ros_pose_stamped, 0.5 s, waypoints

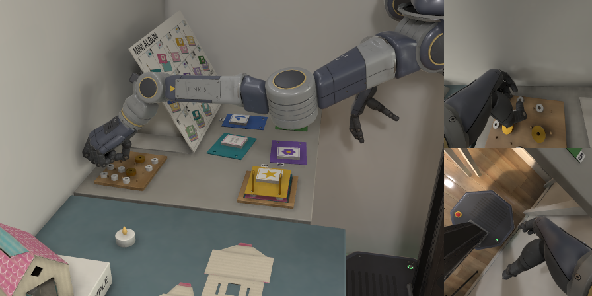R 102 -169 762, -65 4 -76, 76 7 -64, 96, tips 15 -12 123, 21 106 124, 4 106 125, -13 107 122, -28 104 102. L 749 295 824, 11 -21 -97, -87 -50 0, 12, tips 17 -28 106, 18 -66 107, 6 -43 74, -10 -40 66, -22 -39 60. Base. Camera 273 1249 1401, 19 -87 -46, -98 -21 0
right_pose: {position: {x: 0.1024, y: -0.1689, z: 0.7616}, orientation: {x: -0.644, y: -0.682, z: 0.220, w: 0.267}}
right_gripper: {position: 0.0960}
right_thumb: {thumb_x: 0.0149, thumb_y: -0.0120, thumb_z: 0.1231}
right_index: {index_x: 0.0211, index_y: 0.1057, index_z: 0.1242}
right_middle: {middle_x: 0.0039, middle_y: 0.1063, middle_z: 0.1253}
right_ring: {ring_x: -0.0125, ring_y: 0.1067, ring_z: 0.1216}
right_little: {little_x: -0.0282, little_y: 0.1044, little_z: 0.1022}
left_pose: {position: {x: 0.7494, y: 0.2952, z: 0.8237}, orientation: {x: 0.859, y: -0.499, z: 0.102, w: 0.061}}
left_gripper: {position: 0.0116}
left_thumb: {thumb_x: 0.0171, thumb_y: -0.0278, thumb_z: 0.1065}
left_index: {index_x: 0.0176, index_y: -0.0656, index_z: 0.1074}
left_middle: {middle_x: 0.0063, middle_y: -0.0432, middle_z: 0.0744}
left_ring: {ring_x: -0.0100, ring_y: -0.0402, ring_z: 0.0660}
left_little: {little_x: -0.0217, little_y: -0.0394, little_z: 0.0597}
base: {forward: 0.0000, left: 0.0000, turn_left: 0.000}

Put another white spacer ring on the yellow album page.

right_pose: {position: {x: 0.1026, y: -0.1689, z: 0.7616}, orientation: {x: -0.644, y: -0.683, z: 0.219, w: 0.267}}
left_pose: {position: {x: 0.7483, y: 0.2948, z: 0.8149}, orientation: {x: 0.881, y: -0.458, z: 0.102, w: 0.054}}
left_gripper: {position: 0.0119}
left_thumb: {thumb_x: 0.0172, thumb_y: -0.0278, thumb_z: 0.1058}
left_index: {index_x: 0.0174, index_y: -0.0649, index_z: 0.1077}
left_middle: {middle_x: 0.0061, middle_y: -0.0432, middle_z: 0.0748}
left_ring: {ring_x: -0.0100, ring_y: -0.0402, ring_z: 0.0654}
left_little: {little_x: -0.0214, little_y: -0.0394, little_z: 0.0597}
